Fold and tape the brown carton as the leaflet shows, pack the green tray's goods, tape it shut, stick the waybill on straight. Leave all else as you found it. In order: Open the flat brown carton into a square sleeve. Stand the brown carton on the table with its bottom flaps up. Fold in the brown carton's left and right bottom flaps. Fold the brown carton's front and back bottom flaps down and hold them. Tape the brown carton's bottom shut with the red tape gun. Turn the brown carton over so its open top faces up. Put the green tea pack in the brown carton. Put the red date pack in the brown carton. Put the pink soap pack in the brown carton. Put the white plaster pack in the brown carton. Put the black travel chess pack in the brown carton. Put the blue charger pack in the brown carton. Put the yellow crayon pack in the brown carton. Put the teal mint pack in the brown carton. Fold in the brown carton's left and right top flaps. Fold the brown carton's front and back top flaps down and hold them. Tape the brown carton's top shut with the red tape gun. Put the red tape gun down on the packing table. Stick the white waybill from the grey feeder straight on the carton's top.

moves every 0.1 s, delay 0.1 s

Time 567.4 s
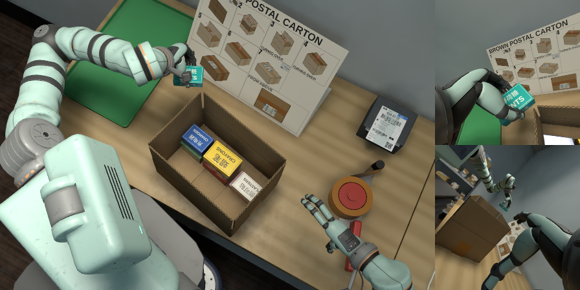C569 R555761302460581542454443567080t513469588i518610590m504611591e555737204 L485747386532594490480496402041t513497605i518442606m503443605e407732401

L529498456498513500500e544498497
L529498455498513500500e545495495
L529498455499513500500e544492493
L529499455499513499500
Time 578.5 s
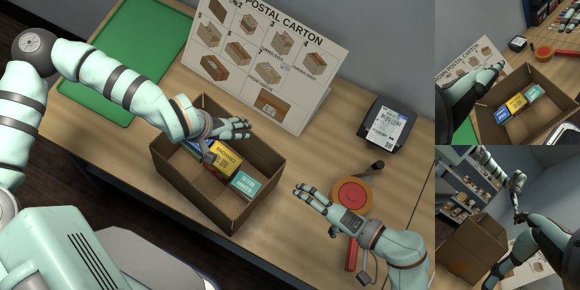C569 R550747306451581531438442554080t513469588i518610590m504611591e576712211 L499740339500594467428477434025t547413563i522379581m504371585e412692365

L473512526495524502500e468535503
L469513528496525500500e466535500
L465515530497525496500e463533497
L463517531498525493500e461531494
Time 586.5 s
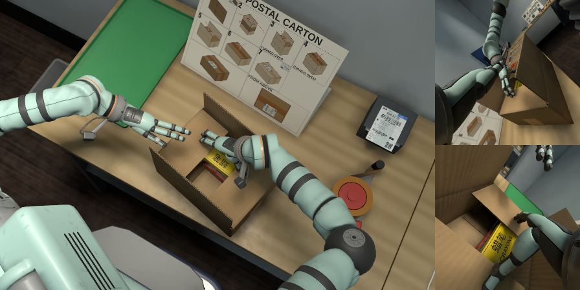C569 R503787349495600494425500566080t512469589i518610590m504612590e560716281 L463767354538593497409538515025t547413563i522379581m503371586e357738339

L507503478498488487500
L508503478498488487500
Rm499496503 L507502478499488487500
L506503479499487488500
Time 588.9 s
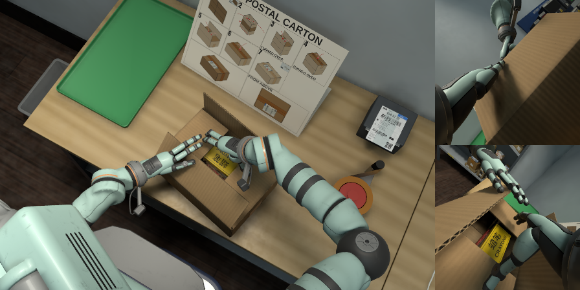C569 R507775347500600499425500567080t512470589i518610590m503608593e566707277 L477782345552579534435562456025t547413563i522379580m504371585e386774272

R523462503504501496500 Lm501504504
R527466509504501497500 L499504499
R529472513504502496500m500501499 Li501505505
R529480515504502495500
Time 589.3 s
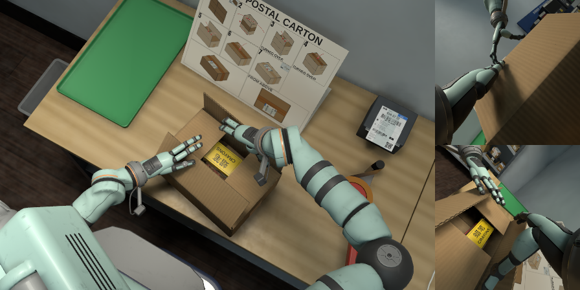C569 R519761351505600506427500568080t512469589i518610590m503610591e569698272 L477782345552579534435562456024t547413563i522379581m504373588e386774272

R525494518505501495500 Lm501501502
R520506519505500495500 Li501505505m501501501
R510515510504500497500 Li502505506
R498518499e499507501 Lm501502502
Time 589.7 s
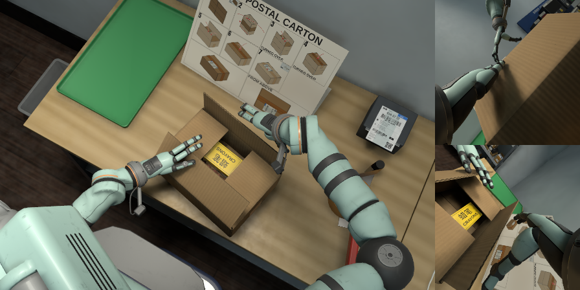C569 R528763358511599512427500569080t512469589i518610590m503611591e569700273 L477782345552579534435562456024t547413563i522380582m504373587e386774272

R487513486500500500500 Li502504505m500502502
R478509476498500501500 Li501504505m500500501
R476513473495500504500
R478521476493500507500
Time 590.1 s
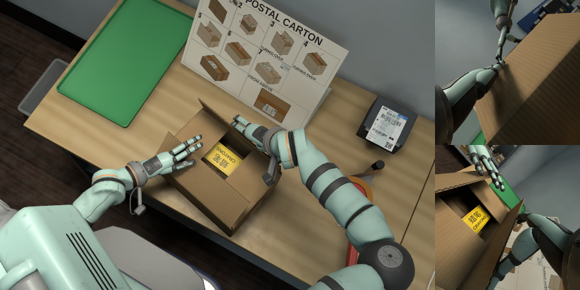C569 R521769350509599509428500569080t510469589i516611589m503611591e570701272 L477782345552578534435562456025t547413563i522378580m504371586e386774272

R483531481492500507500t501500500 L499505499m500501501
R488536487493500506500t503500500 L499507501500501502500m500500501e496501507
R493533493i503497502 L501513503498501505500i502506507e498502513
R497526497t502500500 L503519505496501509500m500502502e501503517
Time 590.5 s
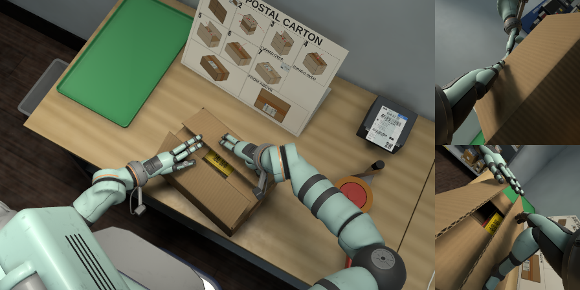C569 R515782344501600500428500569080t514468588i519612588m503611591e568710272 L478784346550580533433560455027t547413563i522378579m503369583e386775275

R499516499t500501500 L502524505494501511500m501505505e501503519
R499507499i499497502 L501525503494500510500i501508508m501505505e499502519
L499523502495500509500i501508508m501500499e497501518
Rt499501501m499498502 L497520500496501508500i501504503e496500517
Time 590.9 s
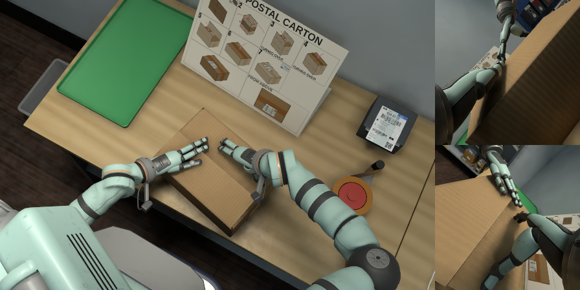C569 R515785343500600501428499569080t514469588i519609590m504612590e568713272 L479794347538589525426545450021t547413563i523383585m503375590e387776282

Rt500501501i499499501 L497512499498501505500i501501500m501498496e496499511
R499501500 Li501503503m501500498
Rt500500501m500498502 Li501503503m501501499
Rt499500501 Li501504504m501501499
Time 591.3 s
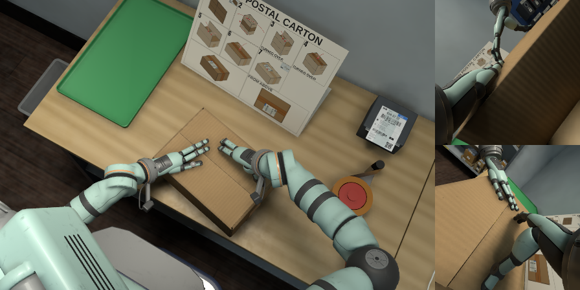C569 R515786343500600501428499569080t514469589i518609590m503612590e568713272 L479796347536590523425543449024t546412561i523380581m504371585e386775284

R501498498t499503503i499497502m500495503 Lm501505503
R509484491t499508507i500492506m500490507 L498507501m501502499
R519470482499499500500t499512509i500489509m500487510 L498508500t501502502i500504504m501503501e496500508
R525471472501497499500i500489508m500489508 Lm500501498e496500508
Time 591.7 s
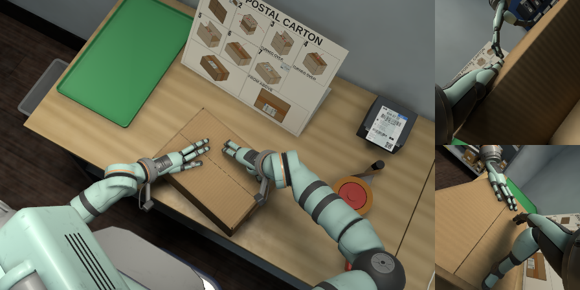C569 R519779340500600501427500569080t513475595i518603596m503603596e572708267 L479797347536590523425543450025t546412561i523378580m504370582e385775285

R528482464503496498500i500489508m500489508 L498506500t501502502m500502502
R530491460504495498500t500504502i500487507m500488506 Lt500501503
R531495458504494498500t500504502i500486505m500488504 Lt502502503m500503504
R532497458504494498500t500505503i500485503m500487502 Lt501502503
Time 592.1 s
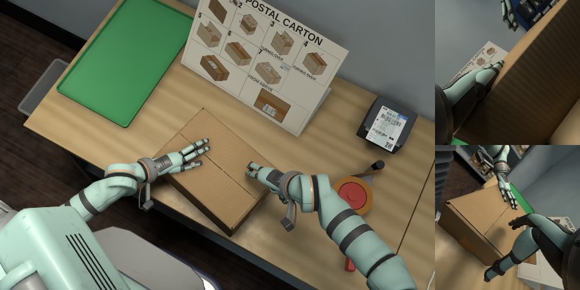C569 R533774323503600507423498563080t513483599i518588605m503589605e579702247 L479797347536590523425543450025t546412562i523379580m504370582e385776286

R532500460504493497500t500507504i500490501m500489501 Li500505506m500503504
R534502464505492497500t500507504i500489500m500488500 L498507501m500503504
R535504469506492497500t500509503i500489500m500488500 Lt502502502m500503505
R537506474507491496500t500512502m500490500 Li500506507
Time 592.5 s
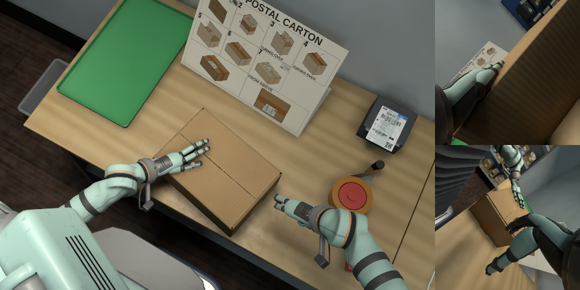C569 R548775308506598516416496554070t513491604i518573606m503575605e580700227 L479797347536590523425543450025t546412562i523378580m504370583e385776286

R539509478508490495500t500511501i500496500m500495500 Lm500504505
R540512482509488494500t500513500i500498500m500497500 Lt503502502i500507508m500504505
R542513486509487494500t500511500 Lm500504506
R542515489510487494500t500503500i500496499m500497499 Lm500505506
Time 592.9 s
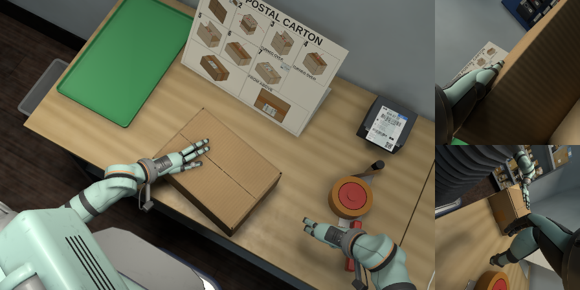C569 R567780300508595531408496538050t513506605i518568606m503569606e579702219 L479797347536590523425543450025t546412562i522379580m503370584e385776286

R543517490511487494500t501512500i500490499m500494499
R543517491511486493500t500503500i500501500m500499500 Lt503503502i500506507m501505505
R540515492510487493500t500507499i500498500m500499500 Lm501505506
R524509495506492496500t500498499i500506500m500503500 Li500506506
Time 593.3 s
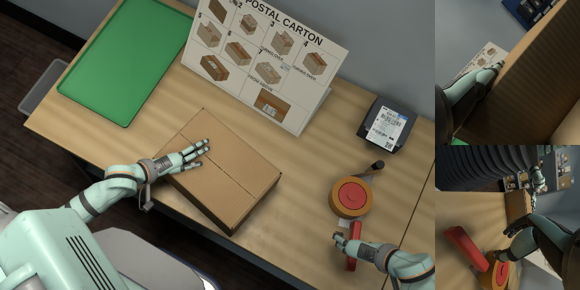C569 R586788296508588548402499518040t513512605i518565605m503566605e579710219 L479797347536590524425543450026t546413563i523379581m504370584e384775286

Rt500498500m500502500 Lt503502502i500507507
R500499501 Lm500506506
Lm500505506
R499501501500500499500 Lt503502502i500507507m500506506
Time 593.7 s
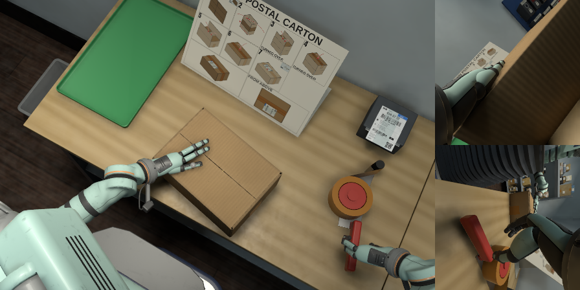C569 R588789296508587549401499516045t513510605i518568605m503568605e578711220 L479797347537590524425544450025t547413563i522379581m504370585e385775286

R499513501
R499526501 Lm500505506
R499528501500501500500 Lt504503502i500507507m500506507
R499523501 Lt503502501
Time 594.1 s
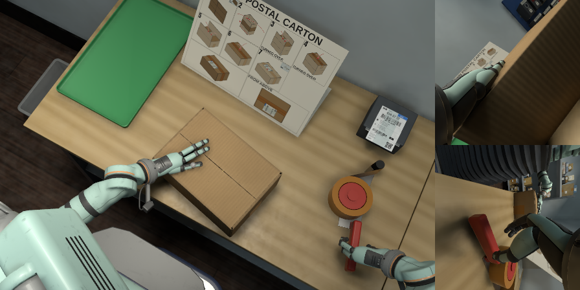C569 R588798296508586550401500517045t513510605i518568605m503568605e578718222 L479797347537590524425544450026t547413563i523379581m504370585e384776286

R499519501 Li500508507m500507507
R499515501 Lm500507507
R499508500
Li499508508m500506506
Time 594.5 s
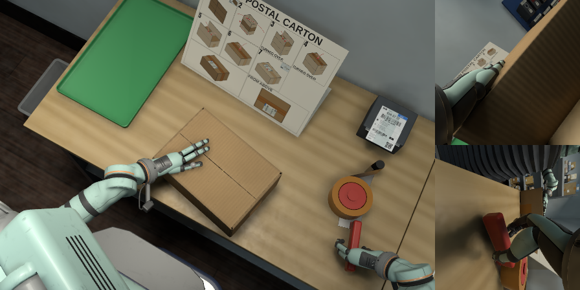C569 R588805296508586550401500517045t513510605i518568605m503568605e576722224 L479797347537590524425544450025t547413562i523380581m504370585e384775286

Lt502502502m500507507
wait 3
R499499501
R499499502 Li500508509
Lm500508508
Lt502501501
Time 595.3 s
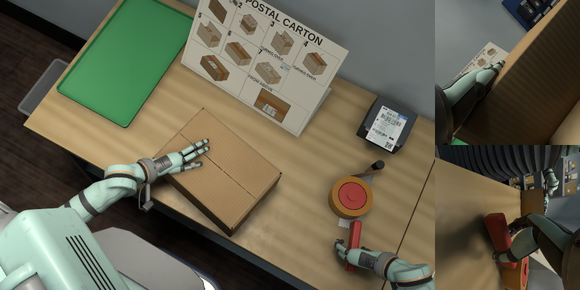C569 R588805296508586550401500517045t513510605i518568605m503568605e576723225 L479797347537590524425544450025t547413563i523379581m504371585e384775286

Li499508508
Li500507507
Rt500506500i500494500m500495500 Li500508508
Rt500512500i500489500m500489500
Rt500512500i500488500m500488500 Li500508508
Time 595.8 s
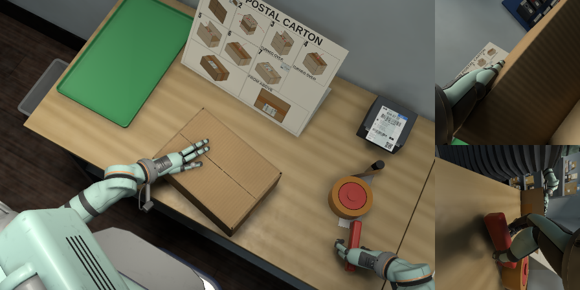C569 R588805296508586550401500517036t513515605i518563605m503563605e576723225 L479797347537590524425544450025t547413562i522379581m503371585e384775286

Rt500512500i500488500m500488500 Lt501501501m500508508
Rt500511500i500489500m500489500
Rt500502499i500500499m500501500 Lm500508509
Rt501511496i500496498m500500499
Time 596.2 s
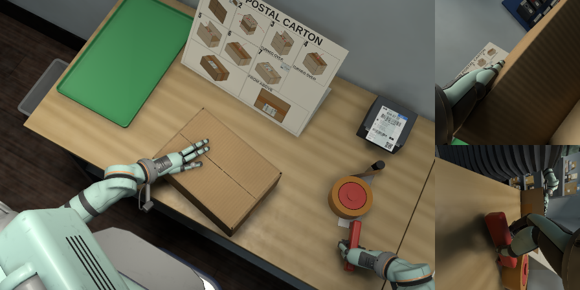C569 R588805296508586550401500517019t513522606i518554606m503553606e576722225 L479797347537590524425544450025t547413562i522379581m503371585e384775286

Rt502521491i499490495m500497496
Rt503523490i499486494m500493496 Lm501508508
Rt502523491i499483494m500491497 Lm501507507
Ri500482494m501490497
